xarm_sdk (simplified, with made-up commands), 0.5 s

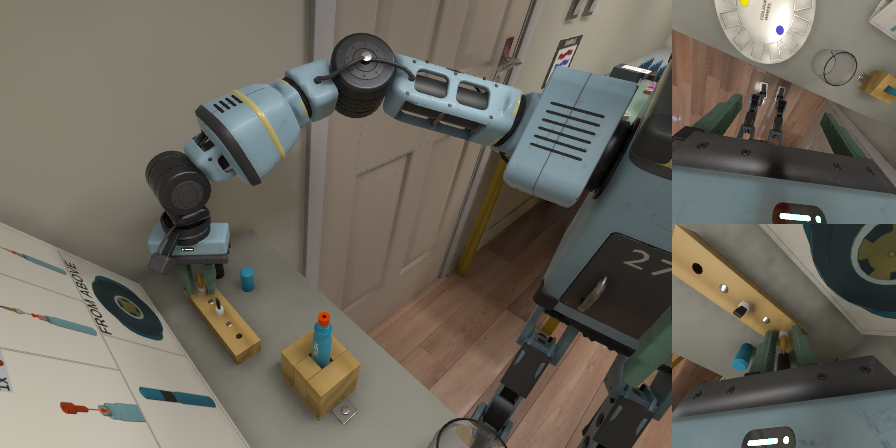R 471 -643 41, 0 0 -100, 68 -73 0, 24. L 429 -52 291, 0 0 -100, 0 -100 0, 110. Base. Camera 714 -219 547, -66 -43 -62, -60 80 7
right.set_servo_cartesian([470.8, -642.6, 40.9, -179.8, -0.1, 42.9])
right.set_gripper_position(186)
left.set_servo_cartesian([429.1, -51.8, 290.7, 179.9, -0.1, 0.0])
left.set_gripper_position(850)
base.move(0.0, 0.0, 0.0)

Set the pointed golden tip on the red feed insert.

right.set_servo_cartesian([470.8, -642.7, 41.0, -179.8, -0.1, 42.9])
right.set_gripper_position(64)
left.set_servo_cartesian([429.1, -51.9, 290.6, 179.9, -0.1, 0.0])
base.move(0.0, -0.2, 0.0)
